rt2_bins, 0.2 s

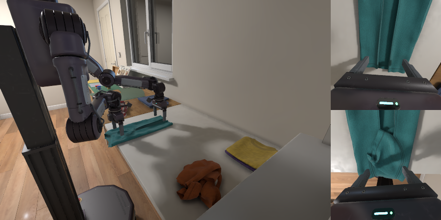R 240 -4 849, -1 0 -100, 10 -99 0, 94. L 542 6 851, 0 0 -100, -7 100 0, 97. Base. Camera 38 -808 1305, 52 76 -39, 82 -57 -1

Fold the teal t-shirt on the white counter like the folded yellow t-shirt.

0 138 113 129 129 128 153 130 130 131 130 128 128 147 123 128 128 128
